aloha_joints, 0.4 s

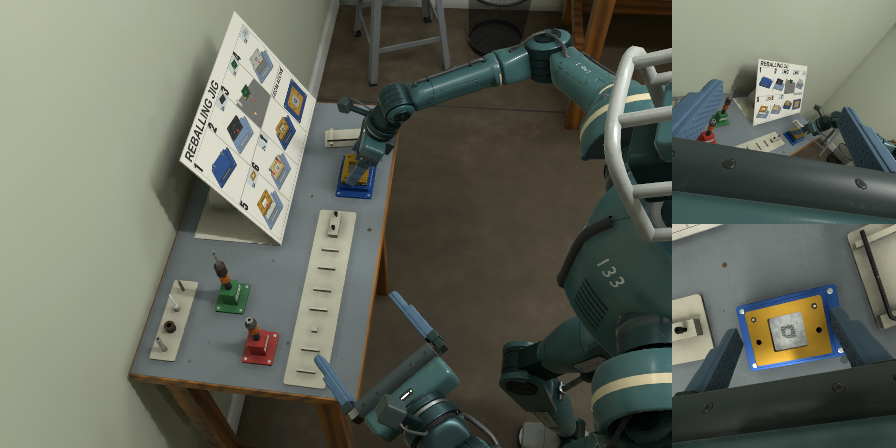R joints 47 63 -59 90 62 -57 -153, 544 -399 51, 45 2 -89, -1 -100 -3, 85. L joints 34 29 16 134 -101 80 16, 425 190 446, 66 -75 -7, -70 -65 30, 110. Torso joints 406. Base. Camera 325 569 1240, 16 -55 -82, -98 -16 -9
[0.601, 0.512, 0.275, 2.334, -1.757, 1.395, 0.282, 1.00, 0.823, 1.108, -1.022, 1.568, 1.079, -1.001, -2.670, 0.77, 0.406, 0.000, 0.000, 0.000]

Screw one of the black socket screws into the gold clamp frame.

[0.601, 0.512, 0.276, 2.335, -1.756, 1.395, 0.283, 1.00, 0.957, 0.886, -1.003, 1.448, 1.098, -1.359, -2.245, 0.25, 0.406, 0.000, 0.000, 0.000]
